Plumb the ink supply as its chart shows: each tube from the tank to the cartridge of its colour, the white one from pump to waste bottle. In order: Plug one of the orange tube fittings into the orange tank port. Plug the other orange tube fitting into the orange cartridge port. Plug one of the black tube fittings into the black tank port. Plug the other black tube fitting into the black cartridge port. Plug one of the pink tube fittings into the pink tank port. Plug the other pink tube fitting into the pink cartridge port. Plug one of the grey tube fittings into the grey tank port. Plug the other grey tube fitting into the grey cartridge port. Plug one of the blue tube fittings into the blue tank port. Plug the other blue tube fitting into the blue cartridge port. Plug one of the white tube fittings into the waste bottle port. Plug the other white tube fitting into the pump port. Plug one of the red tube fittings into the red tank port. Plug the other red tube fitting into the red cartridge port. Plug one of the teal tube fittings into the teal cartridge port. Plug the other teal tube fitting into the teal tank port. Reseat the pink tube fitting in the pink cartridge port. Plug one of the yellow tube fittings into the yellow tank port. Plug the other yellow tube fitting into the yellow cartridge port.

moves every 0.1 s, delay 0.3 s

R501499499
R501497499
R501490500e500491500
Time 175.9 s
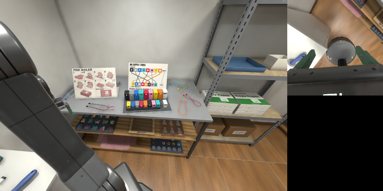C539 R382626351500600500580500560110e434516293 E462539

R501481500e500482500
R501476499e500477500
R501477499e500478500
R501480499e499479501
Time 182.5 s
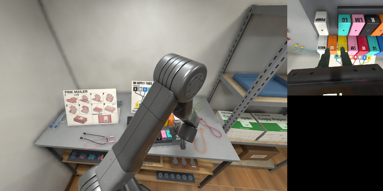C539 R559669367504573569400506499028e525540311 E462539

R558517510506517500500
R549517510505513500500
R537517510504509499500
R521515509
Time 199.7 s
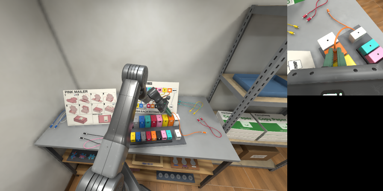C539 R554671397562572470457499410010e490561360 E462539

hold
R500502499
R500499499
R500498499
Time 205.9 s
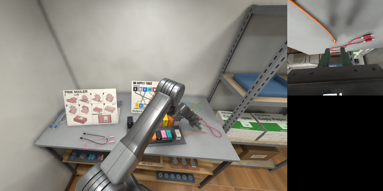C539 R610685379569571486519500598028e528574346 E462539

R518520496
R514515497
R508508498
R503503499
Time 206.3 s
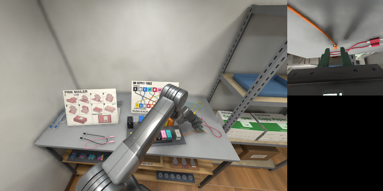C539 R617693377569571486519500598028e532581346 E462539

hold
R500500499501500500472
hold
hold
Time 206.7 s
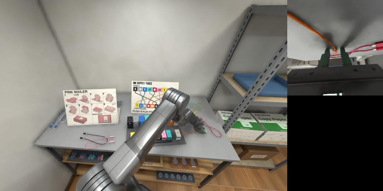C539 R620696377569571487519500598028e535586345 E462539

hold
hold
hold
hold
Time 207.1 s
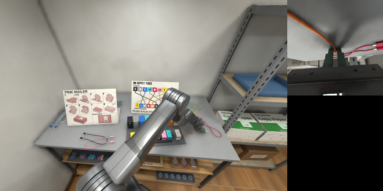C539 R620696377569571487519500598010e535586345 E462539

hold
R499493500
R498485500
R495471499502502501500
R489460497504504504500
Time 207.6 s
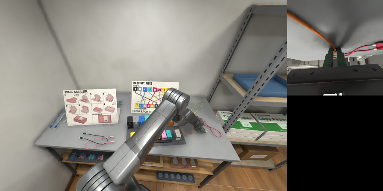C539 R620695377569571487519500598010e535585345 E462539

R479450495507507509500
R469447493511509514500
R456454491514510519500
R446466488516510523500
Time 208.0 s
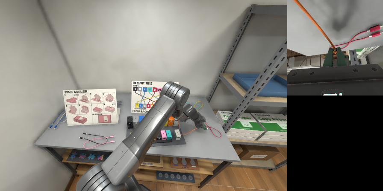C539 R617683376566574488522496597010e531576343 E462539

R440480487518509526500
R439489487520509527500
R441496488522510527500
R442498488523512527500
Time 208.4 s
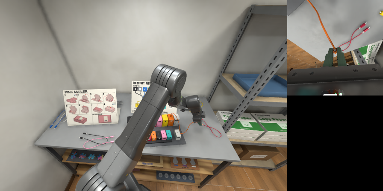C539 R599666372542591499538484591010e520553335 E462539

R442499489524513526500
R442499489525515524500
R442500488525518523500
R441500488524520522500
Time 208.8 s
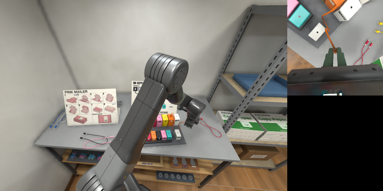C539 R574664368509596526560474576010e514539324 E462539

R438501488521523521500
R436504487517524520500
R437512487511524518500
R441520489506522517500
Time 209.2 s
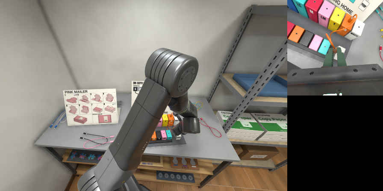C539 R546664363493579561588476541010e515532311 E462539

R451526495502516514500
R464528503500509510500
R479520510499504506500
R490510512
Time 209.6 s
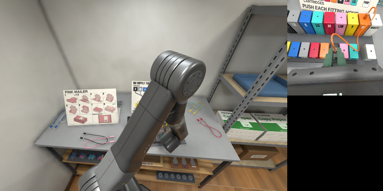C539 R525670359497570571599493511010e518534310 E462539

R496502508
hold
hold
hold
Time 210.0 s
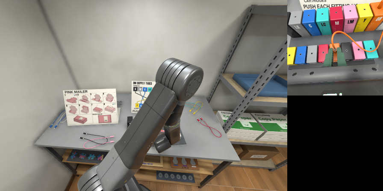C539 R517677363496571571600500505010e522541318 E462539

R499502501
R499505502501500499500
R499507501
R499508500
R499509499
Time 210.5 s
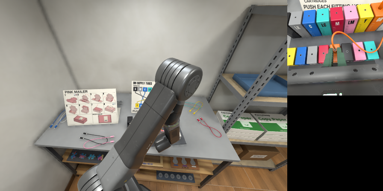C539 R517677364496571571600500505010e522541319 E462539

R500511499
R500511499
R500510500
hold
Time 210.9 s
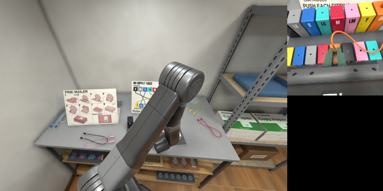C539 R517680364496569572600500506010e526545320 E462539

hold
R500503499
R500500499
R499499499
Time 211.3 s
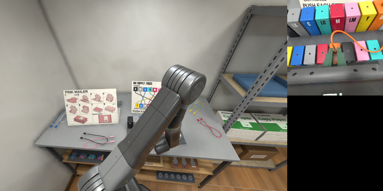C539 R517681364496568573600500506010e528547321 E462539

hold
hold
R500499499500500500511
hold
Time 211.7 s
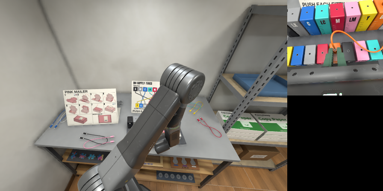C539 R517681364496570572600500506010e527546320 E462539

hold
hold
hold
hold
R499497498
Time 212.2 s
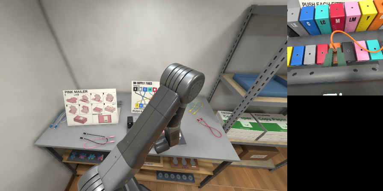C539 R517681364496570572600500506021e526546320 E462539

R499492494
R500482489500502501507
R500469483501506502500
R500456481504512505500
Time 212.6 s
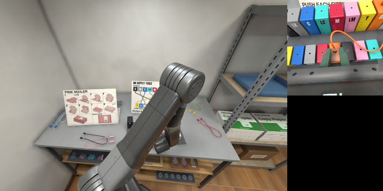C539 R517680363496570571600500506021e526545320 E462539

R500444481507517508500
R495438484509520511500
R485439487510520515500
R468454493508517521500
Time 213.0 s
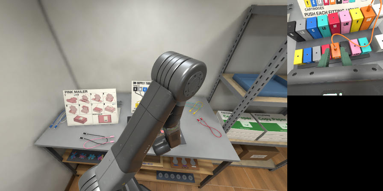C539 R517662355503566575599507490028e513529305 E462539

R449478501504512529500
R437500508499509536500
R435514511495507541500
R435520511491506543500
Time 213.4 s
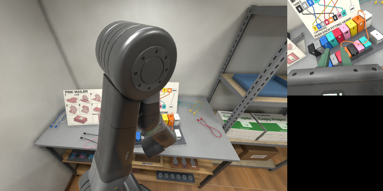C539 R509643352507559581589532469028e494517293 E462539

R435523511486506543500
R435523511482506541500
R434524511480505538500
R434524511478505535500
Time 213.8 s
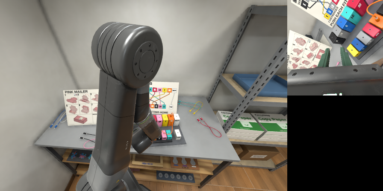C539 R478650357476562574546575453028e490519306 E462539

R434524510475504533500
R434523510474504529500
R435523510474503525500
R434523510475502521500
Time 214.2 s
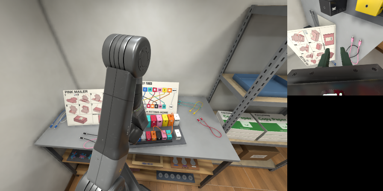C539 R451660362448563558502568427028e485528328 E462539

R435523511475501518500
R435524510477500515500
R436524510479499512500
R443526509482499509500
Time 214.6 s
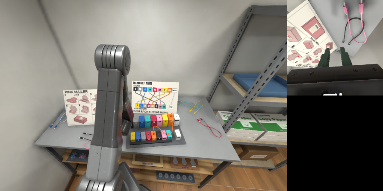C539 R428668367431561540482539410028e473536342 E462539

R456529506486500506500
R472527503490500504500
R484521502495500502500
R493512501498500501500
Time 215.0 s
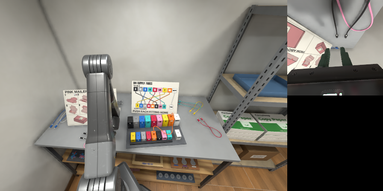C539 R403679371421558522479508403028e454548354 E462539

R497505499
hold
hold
hold
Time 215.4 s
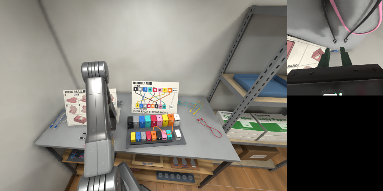C539 R397686372420557518478500402028e447558361 E462539

hold
hold
R501500499
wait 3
R496501499
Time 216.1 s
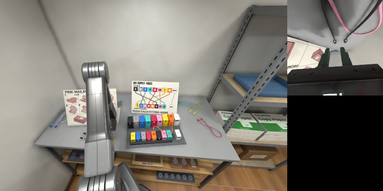C539 R397687372420557518478500402028e447558361 E462539

R492504501
R485510502
R480514503500501500500
R477516504
R477515504
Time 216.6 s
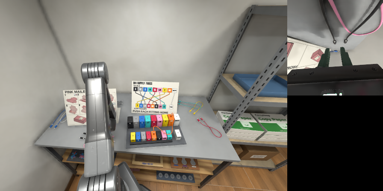C539 R395687373420557518478500402028e445559361 E462539

R483511502
R489506501
hold
R499500500
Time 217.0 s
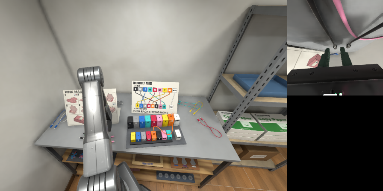C539 R386694375420557518477500403028e438566364 E462539

R500500499500500500472
hold
hold
hold
